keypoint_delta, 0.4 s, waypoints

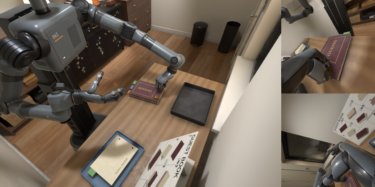R -147 449 484, 65 -21 73, 74 38 -55, 96, tips 17 -13 122, 29 106 123, 6 107 125, -18 107 121. L 105 766 758, 3 100 0, 88 -2 47, 15, tips 17 -32 124, 25 -64 125, 6 -62 125, -13 -40 66. Camera 812, -4 73 68, 100 5 0

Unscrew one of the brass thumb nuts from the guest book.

R500500500 L500499499478501502518500502t503475490i499517494m500513494r500500496
